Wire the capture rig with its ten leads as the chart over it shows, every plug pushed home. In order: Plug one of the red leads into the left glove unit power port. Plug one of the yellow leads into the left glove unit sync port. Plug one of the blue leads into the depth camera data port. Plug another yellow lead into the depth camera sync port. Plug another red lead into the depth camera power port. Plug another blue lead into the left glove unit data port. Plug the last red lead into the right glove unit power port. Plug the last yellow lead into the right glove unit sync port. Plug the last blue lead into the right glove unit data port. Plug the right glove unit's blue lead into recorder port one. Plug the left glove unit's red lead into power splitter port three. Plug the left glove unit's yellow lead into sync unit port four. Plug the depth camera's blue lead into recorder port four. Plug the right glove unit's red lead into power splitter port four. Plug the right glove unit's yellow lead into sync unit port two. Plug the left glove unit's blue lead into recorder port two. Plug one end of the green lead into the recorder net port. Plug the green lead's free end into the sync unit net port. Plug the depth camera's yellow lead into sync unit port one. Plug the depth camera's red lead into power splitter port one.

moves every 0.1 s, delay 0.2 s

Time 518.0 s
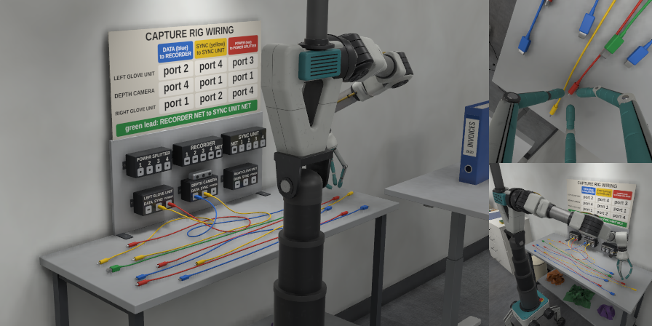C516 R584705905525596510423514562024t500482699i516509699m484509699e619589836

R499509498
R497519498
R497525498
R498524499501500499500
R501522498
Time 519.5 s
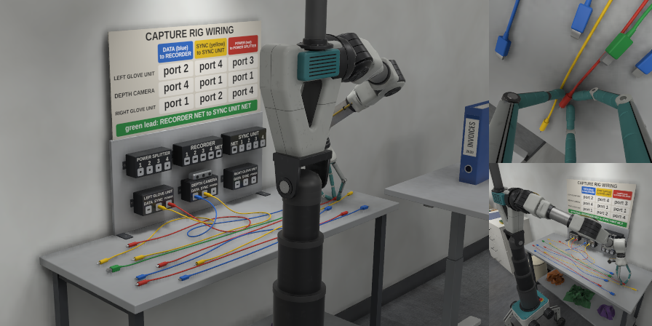C516 R584717905524596511423513562018t500483699i508505695m484509699e613597836

Ri515507508
Rt500503501i505502505m504498500
Ri503501504
Rt500505500i503501504m504498500
Rt500501500i507503503m504498500
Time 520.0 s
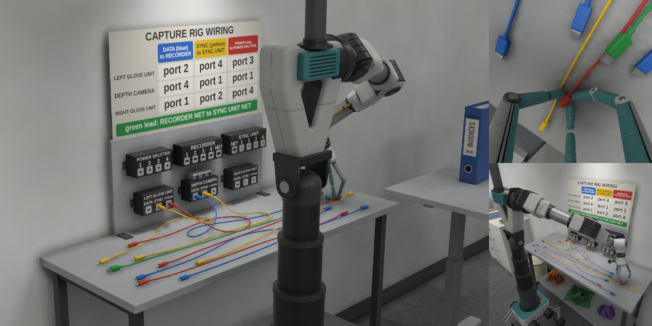C516 R584717905524596511423513563015t500484700i507505696m486508699e613597836

Rm504498500
Rt500499500m504498500
hold
Rm503498501
hold
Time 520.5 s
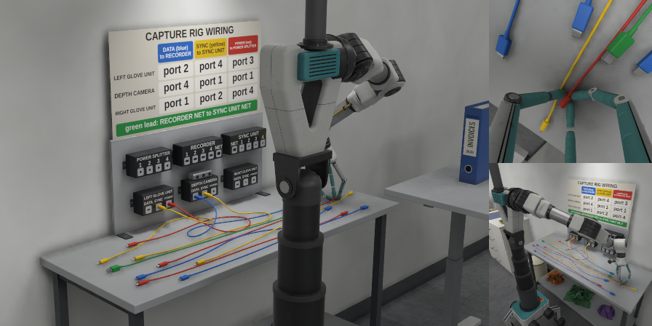C516 R584717905525596511423512563013t500484699i508504696m488507699e613597836

Rm504498501
Ri506505504
hold
Rt500508498i497500501m509495497
Rt500519493i483492494m523487489
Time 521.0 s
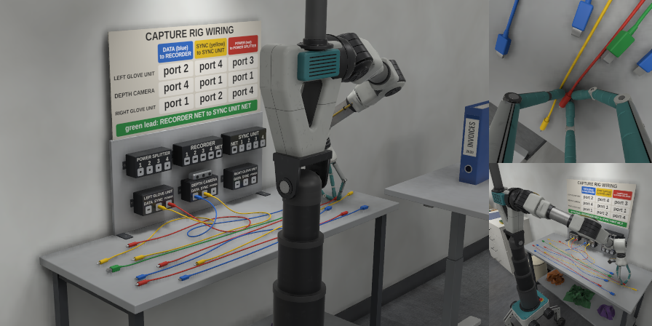C516 R584717906524596512423512563013t500483699i509503696m489506699e614597836

Rt500530487i470484485m536479480
Rt500529487i472482484m534480481
Rt500528488i473482485m532480482
hold
R500507497
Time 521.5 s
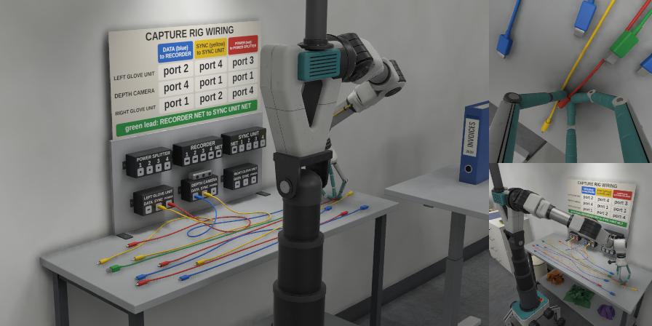C516 R585718905525596511423513563004t500487697i503504695m495505696e614597836

R500504497
R500502497
R500499497
R500495497
R500491497
R501487497t500526489i474483485m530480483
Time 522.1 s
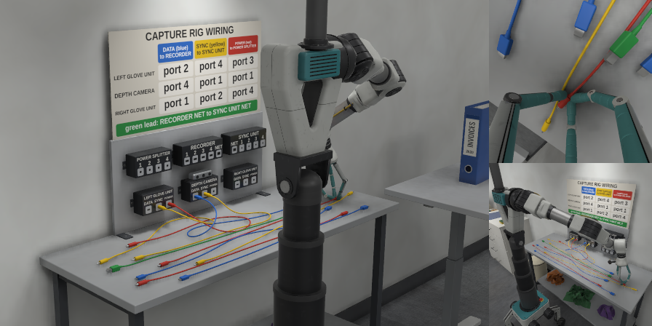C516 R585718905525596511423513562004t500487697i504504695m495505696e614596836

R501484496t500519494i483488492m521485490
R504484494t500518494m520486490
R507486491
R510490488t500519493
R512492486
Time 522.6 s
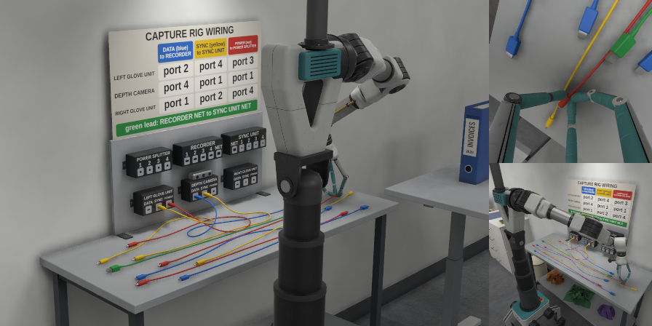C516 R586713904525596510423513562004t500487698i505504696m496505697e618592835

R512491486
R513489486
R511484488
R508479491
R504481495
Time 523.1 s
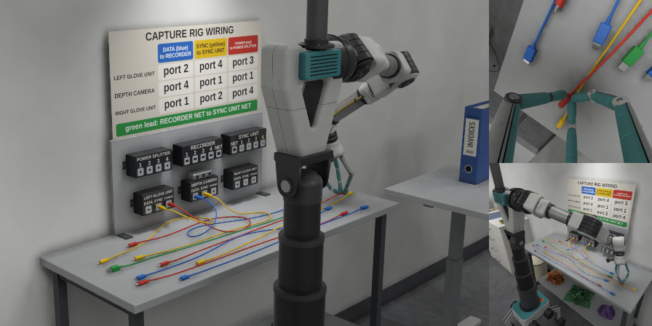C516 R591709899525596510423513562004t500487698i505504696m496505697e624587833

R501488497
hold
R500498498
hold
hold
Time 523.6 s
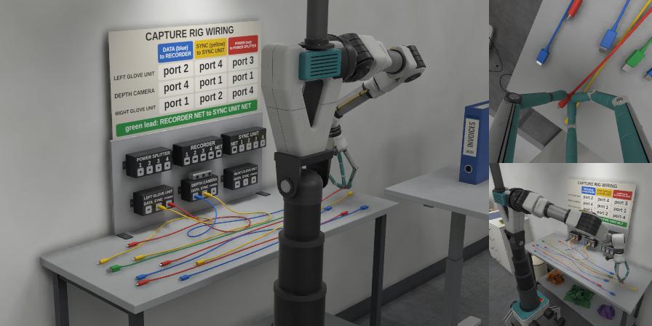C516 R593704898525596510423513562004t500487698i505504696m496505697e627584832

R490492493500496500500
R478486488500492500500
R464480481500488500500
R456480478500487499500
R455483477499485500500
R458487479499483500500
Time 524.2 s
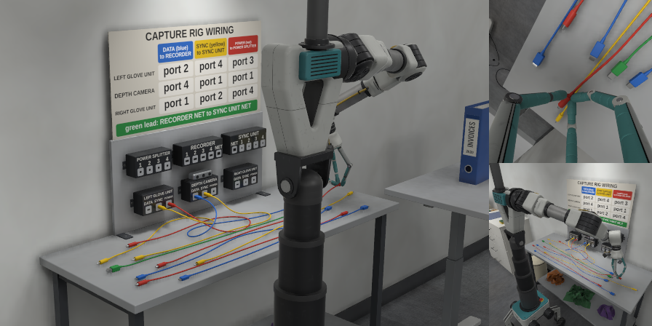C516 R583699893524596513416514553004t500487698i505504696m496505697e627583832

R462491480499481500500
R464493480499479500500
R460495479500478500500
R455495477500477500500e489507506
R451495475500477500500e485509508
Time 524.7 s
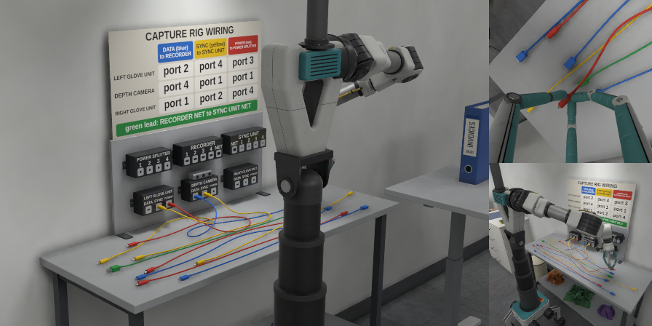C516 R565695885519596518405514527004t500487698i505504696m496505697e625585833

R449495474499477500500e482510509
R449495474499477500500
R449495474499477500500
R450495474500477500500
R449495474500477500500
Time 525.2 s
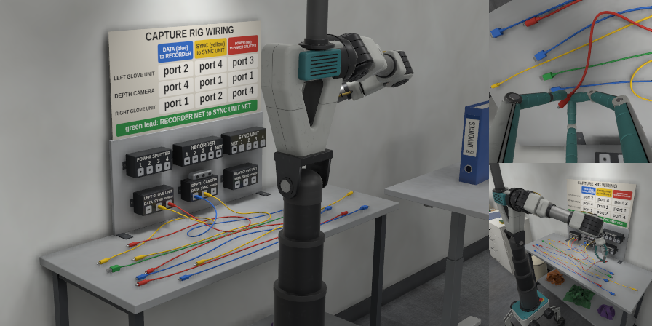C516 R543694874512597523401514493004t500487698i505504696m496505697e617590836

R450495474500478500500
R449495474499477500500
R450495475500477500500
R450495475500477500500e471511508
R451495476500477500500
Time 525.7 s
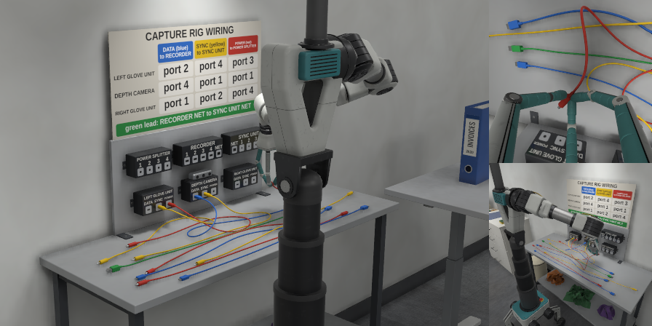C516 R523692865505597525408515463004t500487698i505504696m496505697e608595839

R453495478500477500500i482489491m520485489
R460497481499477500500
R466498485499478500500
R465502490499482500500
R461506494500486501500
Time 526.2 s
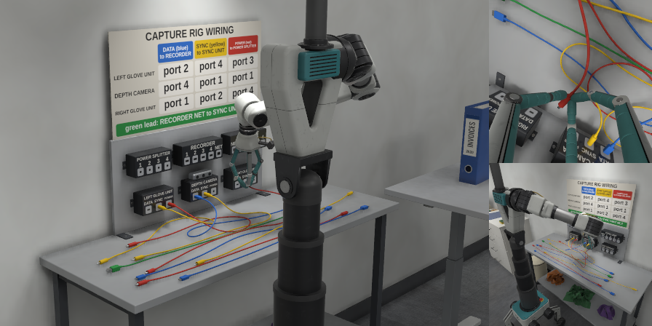C516 R501691855496597524429514431004t500487698i505504696m496505697e593601842

R461512500500490501500
R466516506500493500500
R475516510500495500500
R483514510500496500500
R491508507
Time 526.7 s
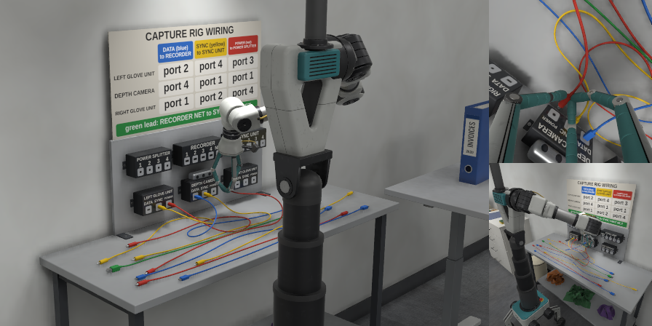C516 R486696855492597523440514421004t500487698i505504696m496505697e581606843

hold
R499500499
R500499498501500501500
hold
hold
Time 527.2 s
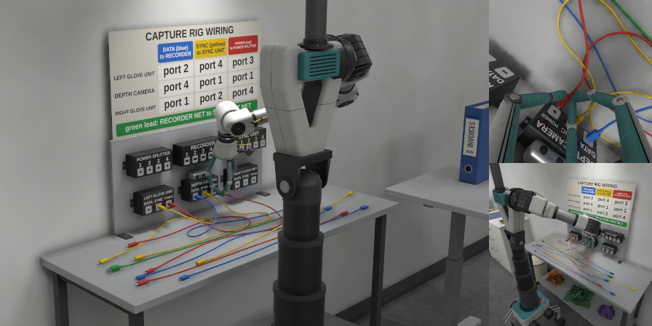C516 R484699857492597523442514420004t500487698i505504696m496505697e579607842

hold
hold
hold
hold
R498499501
